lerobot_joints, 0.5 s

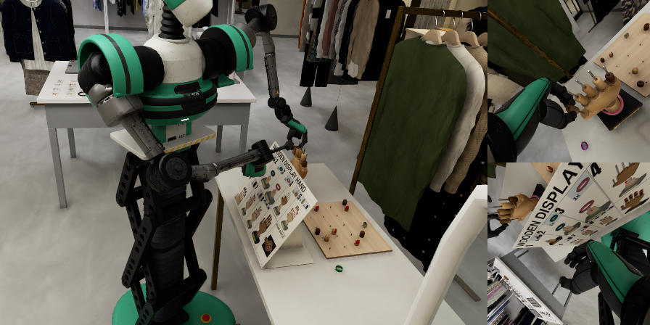R joints 41 -7 -87 80 82 -64 95, 99 292 260, -88 46 -12, 22 18 -96, 28, tips 15 25 124, 21 69 125, 4 68 125, -12 69 122, -28 71 109. L joints 44 122 -120 114 -32 -27 151, 74 611 197, -1 4 -100, -65 -76 -2, 11, tips 15 -32 124, 23 -57 125, 7 -59 125, -10 -43 56, -22 -42 51. Torso joints 454. Base. Camera 909 -697 937, -57 67 -48, 72 69 10
{"right_j1.pos": 40.5, "right_j2.pos": -7.0, "right_j3.pos": -86.8, "right_j4.pos": 80.2, "right_j5.pos": 81.8, "right_j6.pos": -64.2, "right_j7.pos": 95.2, "right_grip.pos": 29, "right_thumb_x.pos": 15.0, "right_thumb_y.pos": 25.3, "right_thumb_z.pos": 124.3, "right_index_x.pos": 21.0, "right_index_y.pos": 68.5, "right_index_z.pos": 125.4, "right_middle_x.pos": 4.1, "right_middle_y.pos": 68.1, "right_middle_z.pos": 124.9, "right_ring_x.pos": -12.4, "right_ring_y.pos": 68.6, "right_ring_z.pos": 121.7, "right_little_x.pos": -27.6, "right_little_y.pos": 70.9, "right_little_z.pos": 109.2, "left_j1.pos": 44.0, "left_j2.pos": 121.5, "left_j3.pos": -119.6, "left_j4.pos": 114.3, "left_j5.pos": -31.8, "left_j6.pos": -27.1, "left_j7.pos": 151.2, "left_grip.pos": 11, "left_thumb_x.pos": 14.9, "left_thumb_y.pos": -32.3, "left_thumb_z.pos": 124.1, "left_index_x.pos": 23.4, "left_index_y.pos": -56.8, "left_index_z.pos": 124.8, "left_middle_x.pos": 6.8, "left_middle_y.pos": -59.4, "left_middle_z.pos": 125.1, "left_ring_x.pos": -10.0, "left_ring_y.pos": -42.6, "left_ring_z.pos": 55.9, "left_little_x.pos": -21.8, "left_little_y.pos": -42.0, "left_little_z.pos": 50.8, "t1.pos": 454.1, "forward.pos": 0.0, "left.pos": 0.0, "turn_left.pos": 0.0}

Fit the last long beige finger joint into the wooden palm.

{"right_j1.pos": 40.5, "right_j2.pos": -6.9, "right_j3.pos": -86.8, "right_j4.pos": 80.3, "right_j5.pos": 81.8, "right_j6.pos": -64.2, "right_j7.pos": 95.2, "right_grip.pos": 29, "right_thumb_x.pos": 15.0, "right_thumb_y.pos": 25.1, "right_thumb_z.pos": 124.3, "right_index_x.pos": 20.9, "right_index_y.pos": 68.6, "right_index_z.pos": 125.4, "right_middle_x.pos": 4.1, "right_middle_y.pos": 68.3, "right_middle_z.pos": 125.3, "right_ring_x.pos": -12.5, "right_ring_y.pos": 68.6, "right_ring_z.pos": 121.8, "right_little_x.pos": -27.6, "right_little_y.pos": 71.3, "right_little_z.pos": 109.2, "left_j1.pos": 48.3, "left_j2.pos": 114.9, "left_j3.pos": -125.9, "left_j4.pos": 109.2, "left_j5.pos": -34.0, "left_j6.pos": -30.0, "left_j7.pos": 154.6, "left_grip.pos": 0, "left_thumb_x.pos": 15.1, "left_thumb_y.pos": -42.3, "left_thumb_z.pos": 121.1, "left_index_x.pos": 22.6, "left_index_y.pos": -53.0, "left_index_z.pos": 123.5, "left_middle_x.pos": 6.5, "left_middle_y.pos": -53.7, "left_middle_z.pos": 122.5, "left_ring_x.pos": -10.3, "left_ring_y.pos": -42.5, "left_ring_z.pos": 56.0, "left_little_x.pos": -21.4, "left_little_y.pos": -42.0, "left_little_z.pos": 50.8, "t1.pos": 454.1, "forward.pos": 0.0, "left.pos": 0.0, "turn_left.pos": 0.0}
